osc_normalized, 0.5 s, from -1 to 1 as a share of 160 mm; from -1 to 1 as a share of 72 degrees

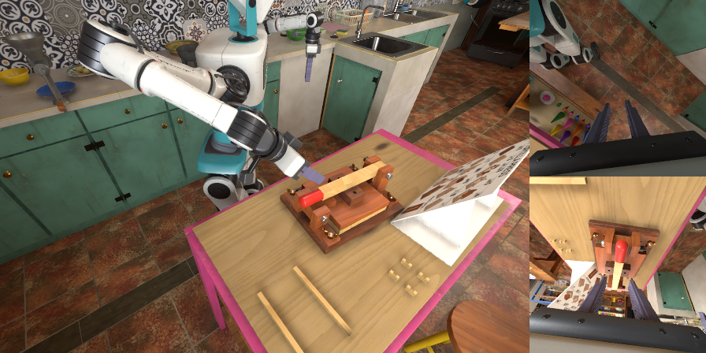R 297 -417 238, 60 38 -70, -54 84 0, 50. L 340 390 176, 0 0 -100, 4 100 0, 34. Base. Camera 200 -920 678, -4 73 -68, 100 7 1

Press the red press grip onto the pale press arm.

done
